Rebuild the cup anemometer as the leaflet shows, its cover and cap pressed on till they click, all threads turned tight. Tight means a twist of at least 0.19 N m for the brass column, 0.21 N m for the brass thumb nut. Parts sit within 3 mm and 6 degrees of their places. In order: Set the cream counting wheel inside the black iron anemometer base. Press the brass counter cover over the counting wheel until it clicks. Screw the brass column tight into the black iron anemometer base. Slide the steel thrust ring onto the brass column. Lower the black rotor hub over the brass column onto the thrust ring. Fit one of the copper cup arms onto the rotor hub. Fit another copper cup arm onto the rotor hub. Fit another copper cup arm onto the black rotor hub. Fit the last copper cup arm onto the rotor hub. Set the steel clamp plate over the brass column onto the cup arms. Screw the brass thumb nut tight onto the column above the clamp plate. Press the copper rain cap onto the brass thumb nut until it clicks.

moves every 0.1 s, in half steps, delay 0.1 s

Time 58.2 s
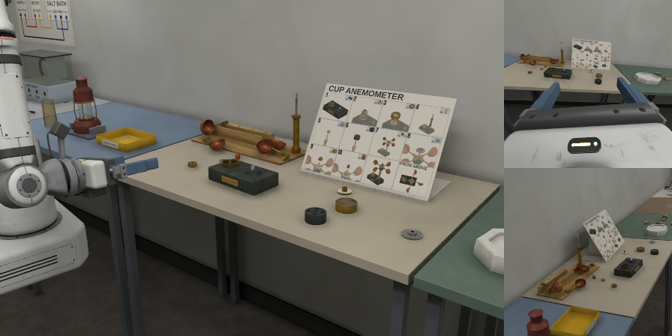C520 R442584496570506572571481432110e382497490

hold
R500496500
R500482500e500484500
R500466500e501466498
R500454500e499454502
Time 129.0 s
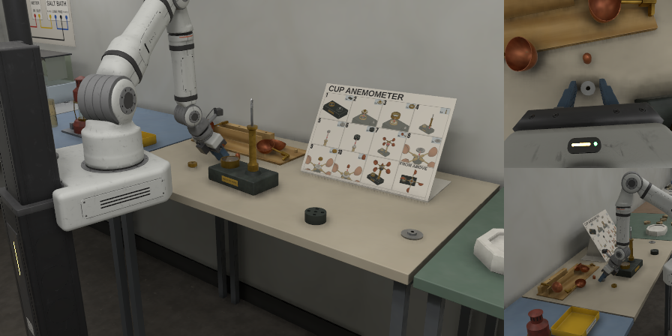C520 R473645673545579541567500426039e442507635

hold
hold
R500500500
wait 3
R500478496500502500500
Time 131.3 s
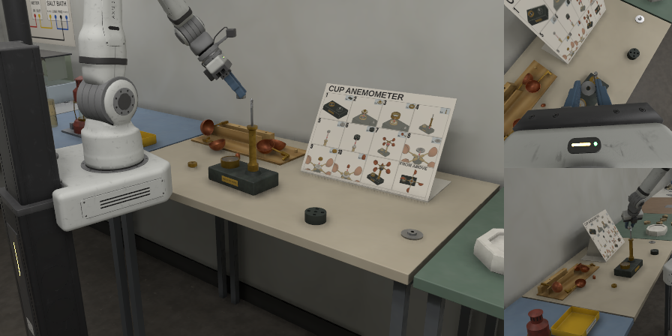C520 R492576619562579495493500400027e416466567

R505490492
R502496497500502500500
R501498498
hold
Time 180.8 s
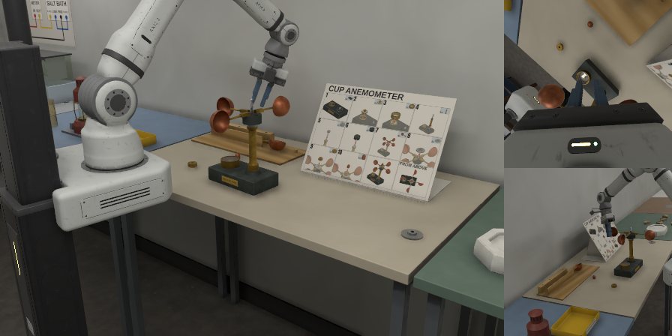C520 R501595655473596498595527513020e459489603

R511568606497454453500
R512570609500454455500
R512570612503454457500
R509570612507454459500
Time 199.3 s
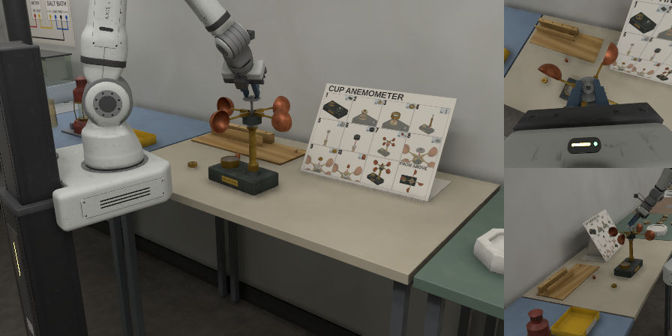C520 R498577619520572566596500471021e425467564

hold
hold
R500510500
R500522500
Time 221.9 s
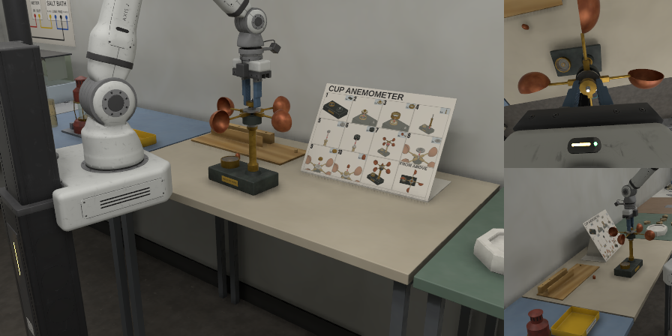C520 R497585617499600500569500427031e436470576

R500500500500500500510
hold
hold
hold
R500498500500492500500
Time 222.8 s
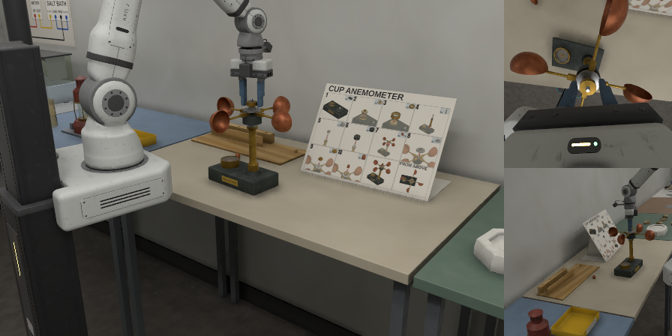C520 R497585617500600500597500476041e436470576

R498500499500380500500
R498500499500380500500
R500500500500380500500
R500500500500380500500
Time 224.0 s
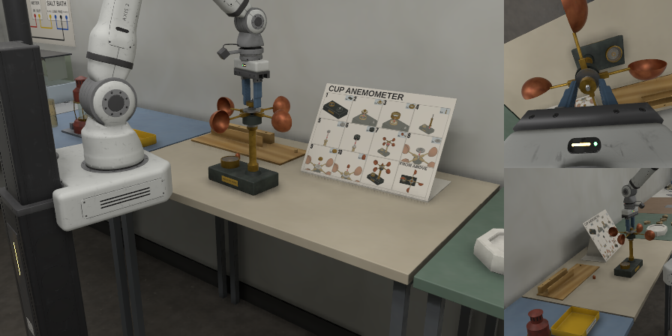C520 R497585617500600500433500575041e436470576

R500500500500380500500
R498498499500380500500
R500500500500380500500
R500500500500380500500
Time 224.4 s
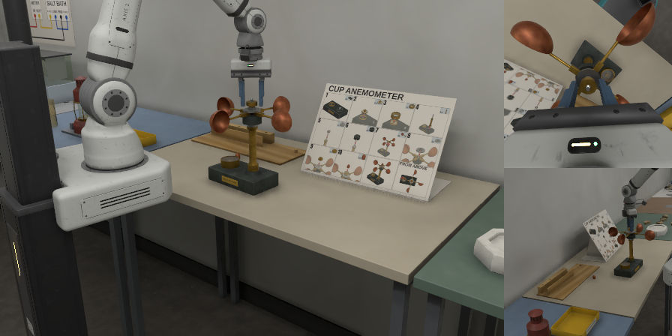C520 R497585617500600500401500485041e436470576

R500500500500380500500
R500498500500380500500
R500500500500380500500
R500500500500380500500
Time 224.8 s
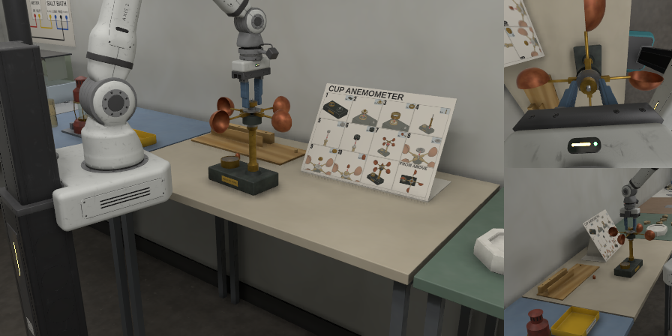C520 R497585617500600500449500414041e436470576

R500500500500380500500
R500500500500388500500
R500500500500428500500
hold
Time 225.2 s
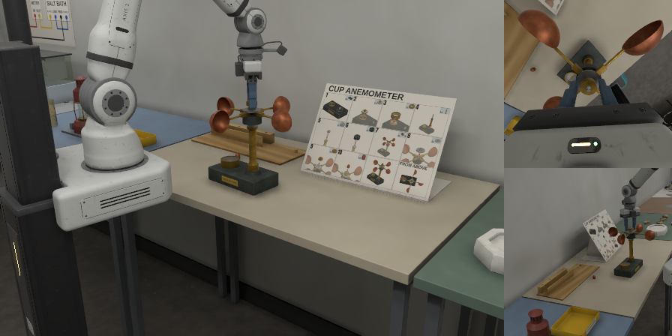C520 R497585617500600500518500402041e436470576

R500498500500496500500
hold
R500500500500500500460
hold
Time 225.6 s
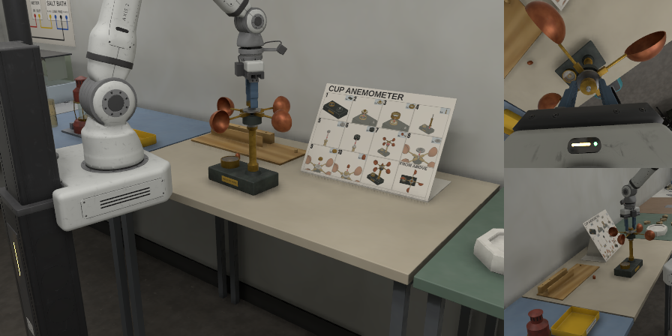C520 R497585617500600500523500403037e436470576

hold
hold
R500500500500508500500
R500500500500550500500
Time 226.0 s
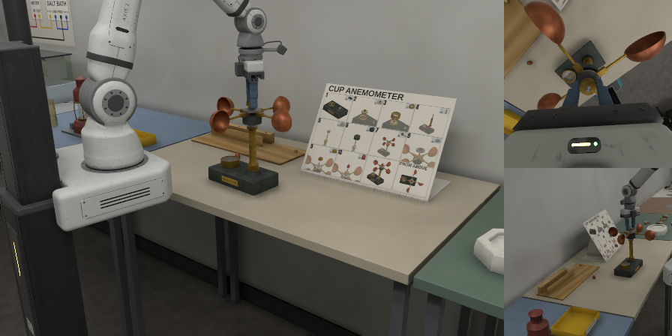C520 R497585617500600500523500403031e436470576

R500500500500594500500
R499500502500616500500
R499500502500620500500
R499500502500620500500
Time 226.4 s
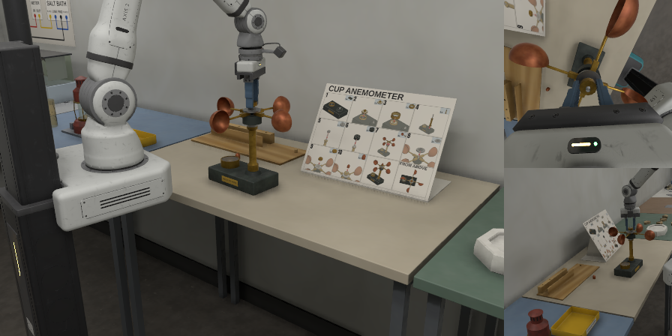C520 R497585617500600500457500410031e436470576

R499500502500620500500
R501500503500620500500
R501500503500620500500
R501500503500620500500
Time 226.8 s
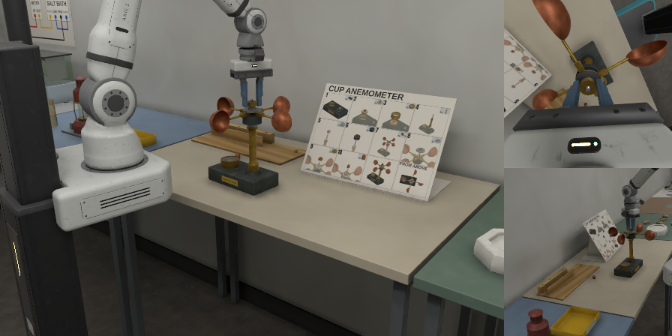C520 R497585616500600500401500487031e436470576

R501500503500620500500
R501500503500620500500
R502500504500620500500
R502500504500620500500
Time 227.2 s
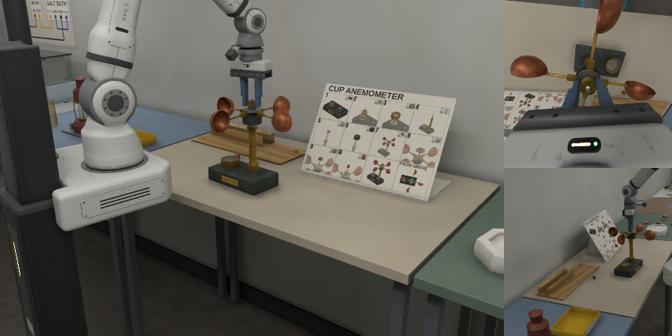C520 R497585616499600500427499569031e436470576

R503500502498620499500
R503500502499622497500
R503500502499622497500
R503500502498620499500
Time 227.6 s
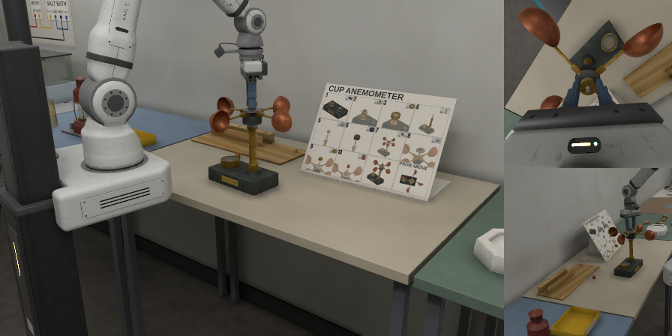C520 R496585617500600500508500600031e436470576

R504500500500620500500
R503500499500620500500
R503500499498620499500
R503500499498620499500
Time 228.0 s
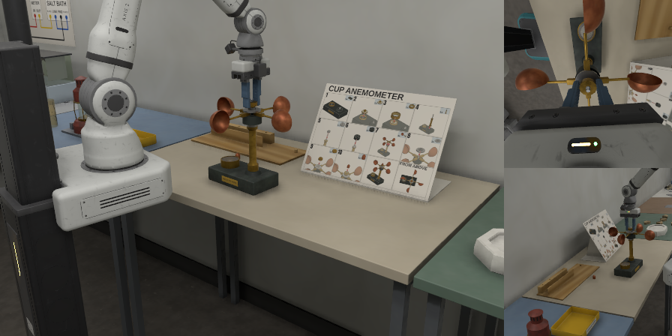C520 R497585617499600500575500566031e436470576

R503500499500620500500
R503500499501620498500
R501500498499620497500
R501500498498620499500
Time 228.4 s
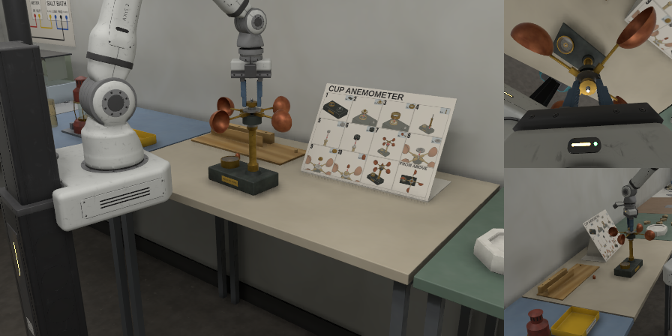C520 R497585617499600500596501473031e436470576

R501500498498612499500
R500500500498572499500
hold
hold
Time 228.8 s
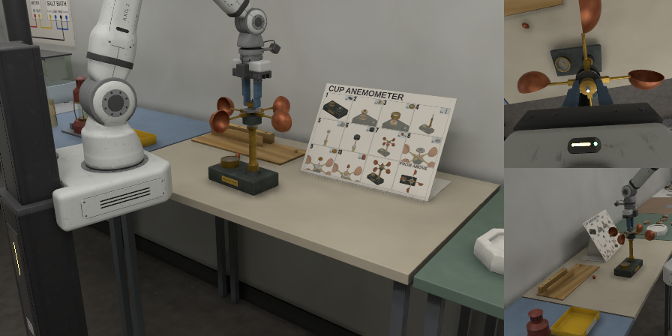C520 R497585617499600500569501427031e436470576

hold
R500500500498500499510
hold
hold
hold
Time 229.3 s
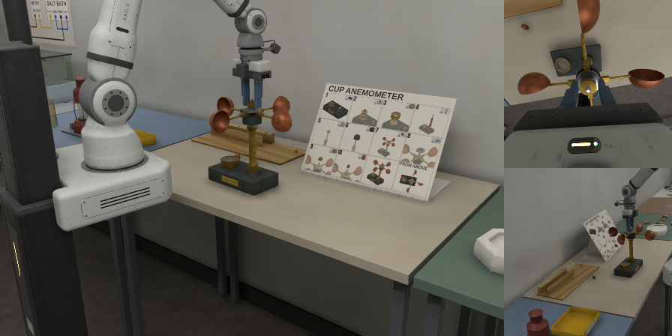C520 R497585617500600500569500427041e436470576

R500500500500474500500
R500500500500426500500
R501500498500392500500
R500498500500382500500
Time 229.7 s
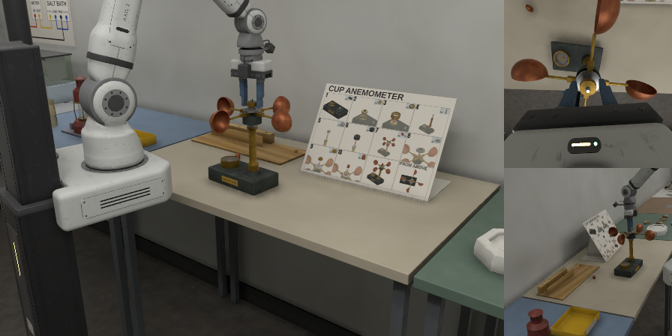C520 R497585617500600500589500455041e436470576

R498498499500380500500
R498500499500380500500
R500500500499380502500
R500500500499380502500
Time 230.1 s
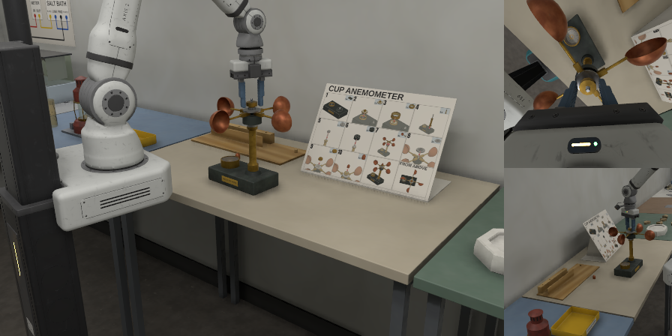C520 R497585617500600500586500551041e436470576

R500500500499380502500
R500500500500380500500
R500500500502380501500
R500500500499380502500
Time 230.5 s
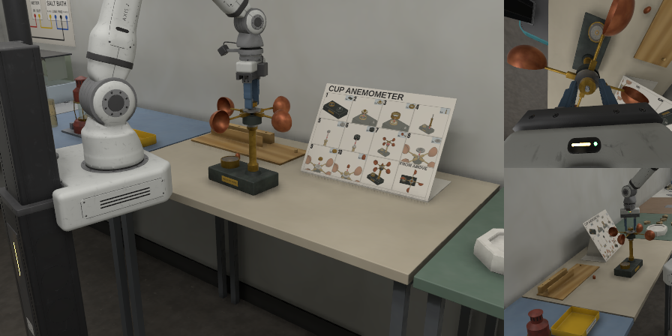C520 R497585617500600500526500597041e436470576

R500500500499380502500
R500500500500380500500
R501498498500380500500
R500498500500380500500
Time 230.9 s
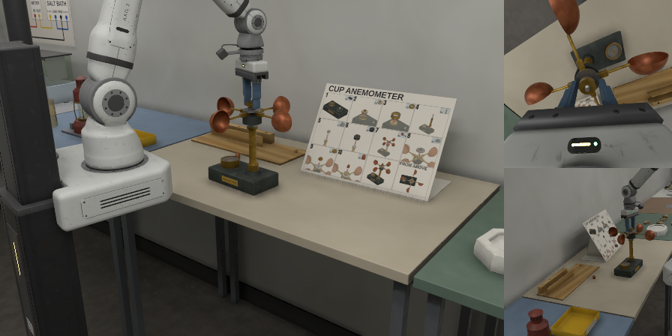C520 R497585617500600500433500574041e436470576

R500500500500380500500
R500500500500380500500
R500500500499380502500
R500500500499380502500
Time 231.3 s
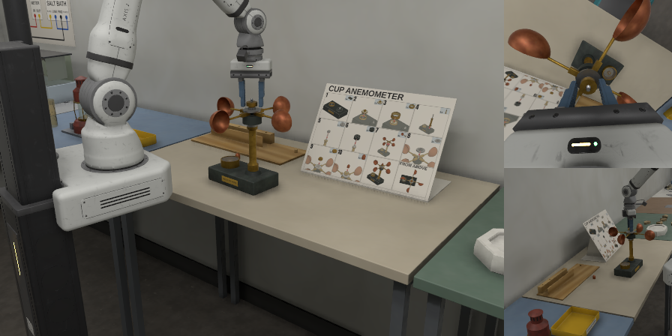C520 R497585617500600500400500506041e436470576

R500500500500380500500
R500500500500380500500
R498498499500380500500
R500500500500380500500
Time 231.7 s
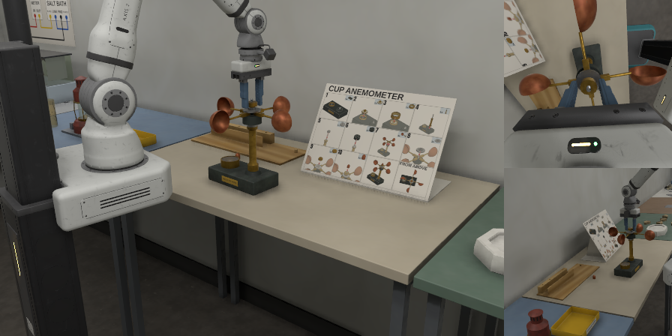C520 R497585617500600500432500427041e436470576

R500500500500380500500
R500500500500380500500
R500500500500406500500
R500500500500454500500
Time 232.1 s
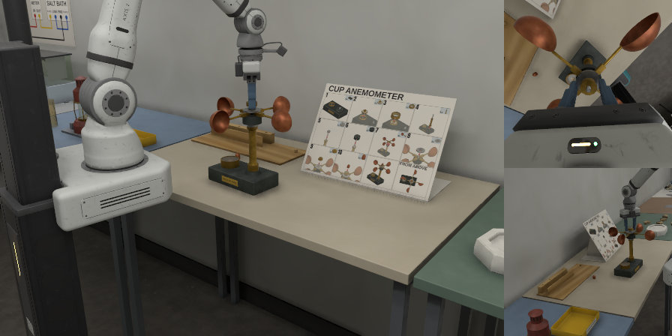C520 R497585617500600500518500402041e436470576

R500500500500488500500
hold
hold
R500498500500500500460
hold
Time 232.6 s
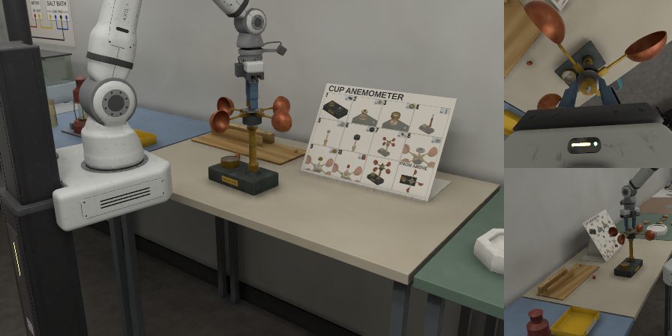C520 R497585617500600500523500403041e436470576

hold
hold
hold
hold
R500500500500526500500
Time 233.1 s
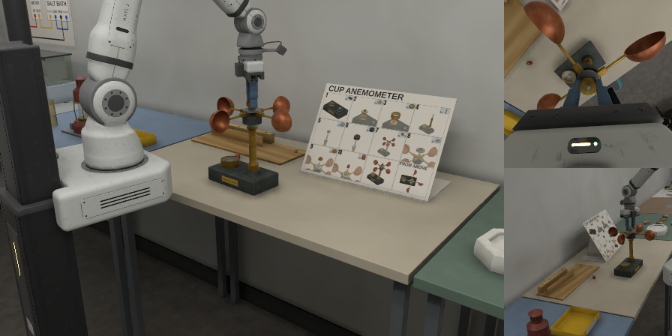C520 R497585617500600500523500403029e436470576

R500500500500574500500
R499500502500608500500
R499500502500618500500
R499500502500620500500
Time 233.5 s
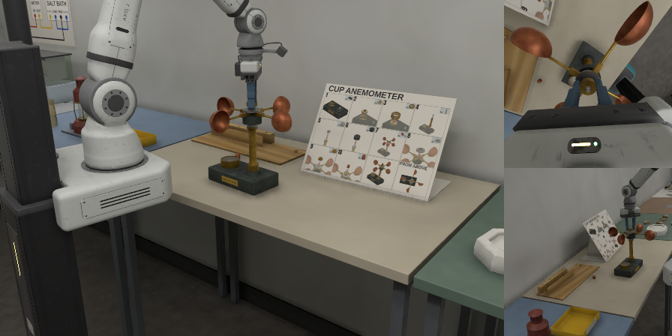C520 R497585617500600500478500403029e436470576

R499500502501620498500
R499500502501620498500
R501500503501620498500
R501500503501622498500
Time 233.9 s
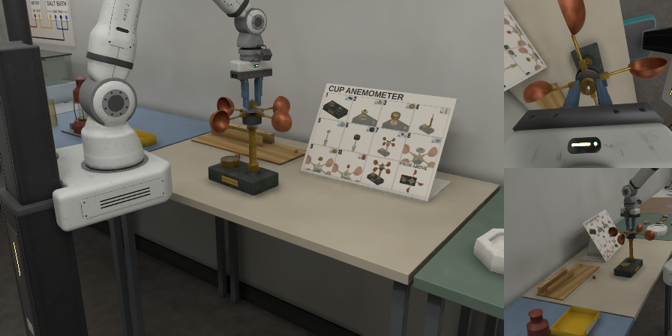C520 R497585616500600500411499455029e436470576

R501500503501622498500
R501500503499620497500
R502500504499620497500
R502500504499620497500
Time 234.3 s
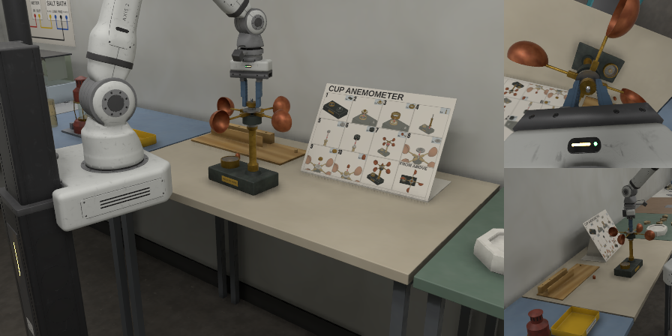C520 R497585616499600500414499551029e436470576

R503500502499620497500
R503500502499620497500
R503500502499620497500
R503500502498620499500
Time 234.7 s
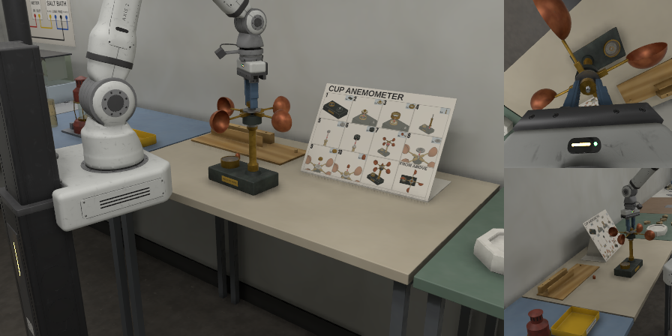C520 R496585617499600500474499597029e436470576

R504500500498620499500
R504500500498620499500
R503500499498620499500
R503500499498620499500
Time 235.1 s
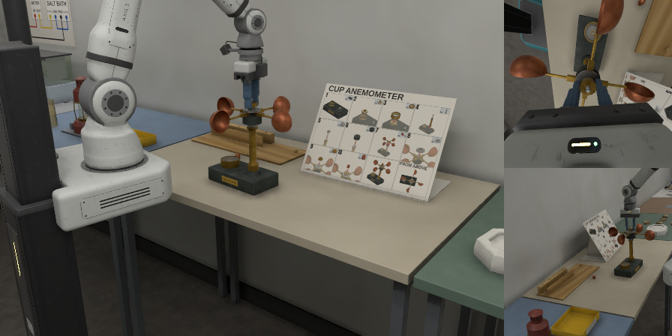C520 R496585617499600501558500581029e436470576

R503500499498622499500
R503500499498622499500
R501500498498620499500
R501500498498620499500
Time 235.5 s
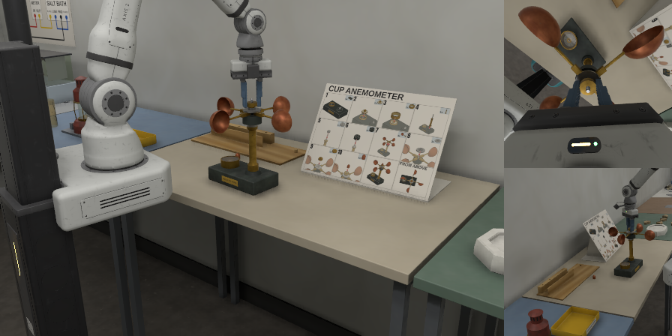C520 R497585617500600501600500505029e436470576

R501500498499620502500
R501500498499594502500
R500500500500548500500
hold
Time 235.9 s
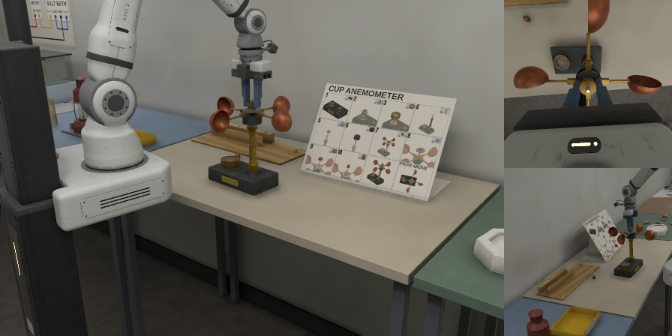C520 R497585617500600500573500431029e436470576

hold
hold
R500500500499500502512
hold
hold
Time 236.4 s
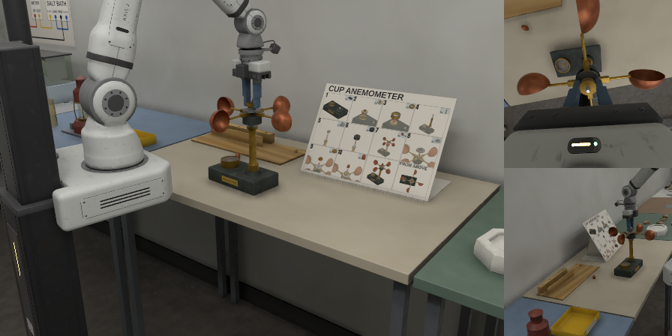C520 R497585617500600500568500427037e436470576

hold
R498500499500474500500
R500500500500426500500
R500500500500394500500
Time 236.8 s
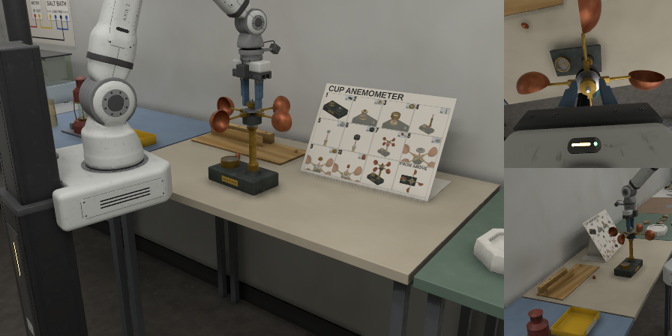C520 R497586617500600500578500438041e436470576

R500500500500384500500
R500500500500382500500
R500498500500382500500
R500500500500382500500
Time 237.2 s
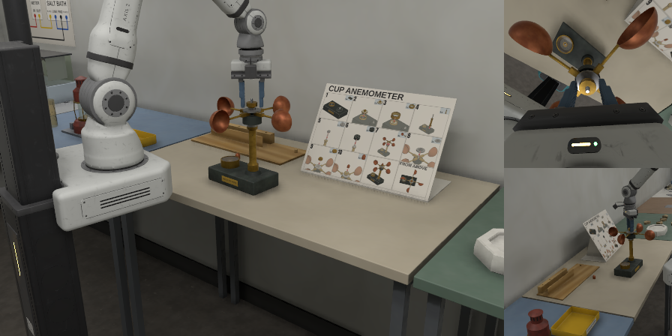C520 R497586617500600500598500518041e436470576

R498500499499382502500
R500500500499382502500
R500500500500382500500
R500500500500380500500
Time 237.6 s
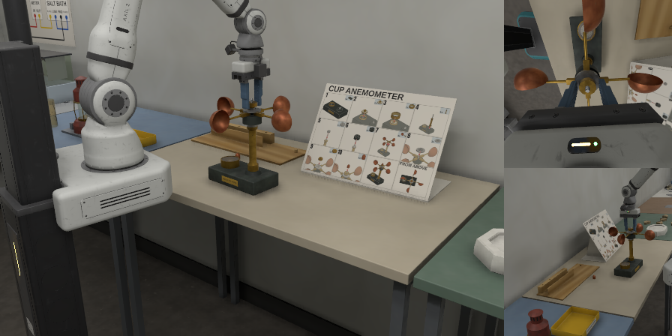C520 R497586617500600500559500581041e436470576

R500498500500380500500
R500500500499382502500
R500500500499382502500
R500500500500382500500
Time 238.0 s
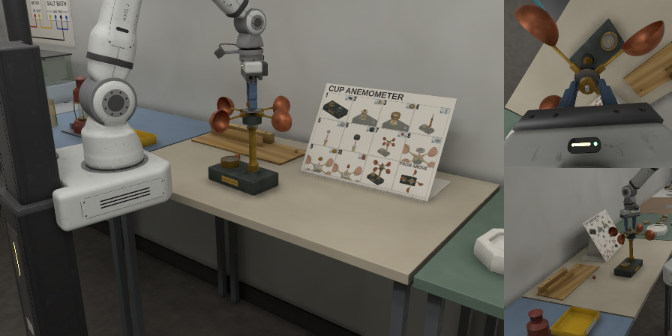C520 R497586617500600500465500594041e436470576

R500498500500382500500
R498500499500382500500
R500500500499382502500
R501500498499408502500
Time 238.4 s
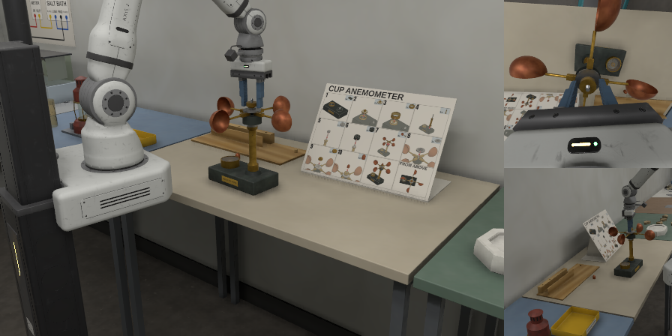C520 R497585617500600500410500543041e436470576

R500500500500454500500
hold
hold
hold
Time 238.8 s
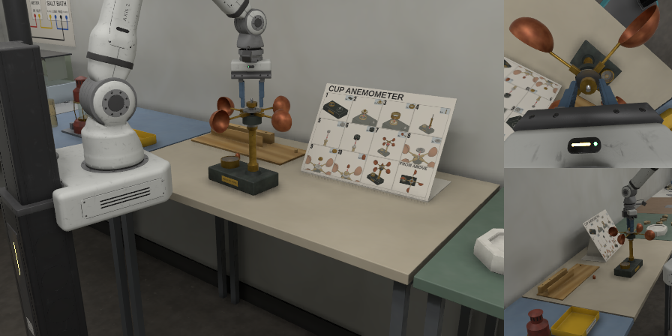C520 R497586617500600500400500503041e436470576

R500500500500500500460
hold
hold
hold
hold
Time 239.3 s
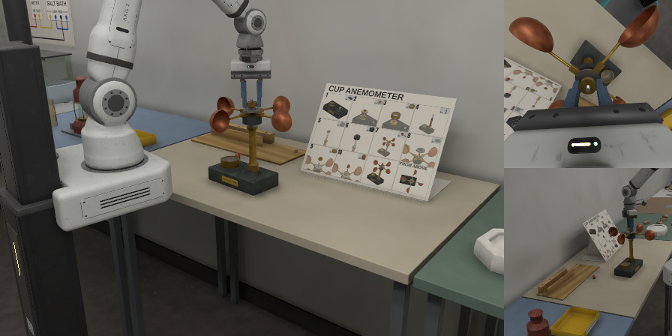C520 R497586617500600500400500503029e436470576

hold
R501498498500526500500
R501500498500570500500
R501500498500602500500
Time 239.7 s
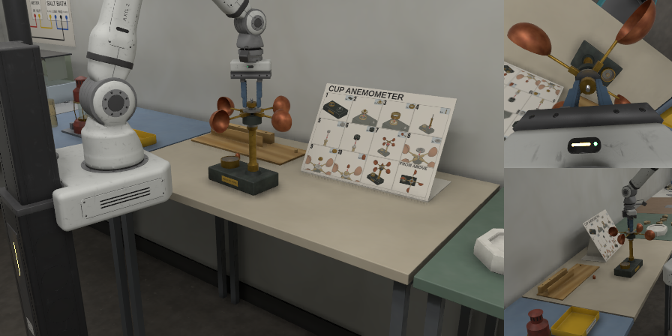C520 R497586617500600500403500526029e436470576

R500500500500612500500
R500500500500614500500
R500500500500614500500
R500500500500616500500
